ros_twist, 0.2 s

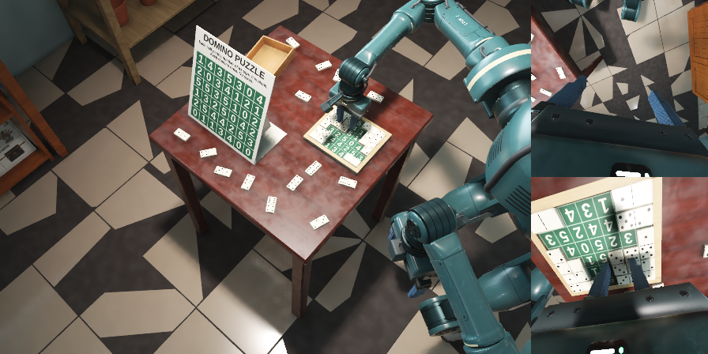R 350 -381 755, -2 0 -100, 62 -79 -1, 34. L 395 131 960, 0 0 -100, 0 100 0, 110. Base. Camera 690 407 1879, -6 -50 -86, -98 18 -4

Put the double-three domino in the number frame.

right_twist: {linear: {x: -0.004, y: -0.006, z: 0.040}, angular: {x: -0.02, y: -0.02, z: 0.00}}
right_gripper: {position: 0.034}
left_twist: {linear: {x: 0.000, y: 0.000, z: 0.000}, angular: {x: 0.00, y: 0.00, z: 0.00}}
left_gripper: {position: 0.110}
cmd_vel: {linear: {x: 0.000, y: 0.000}, angular: {z: 0.00}}
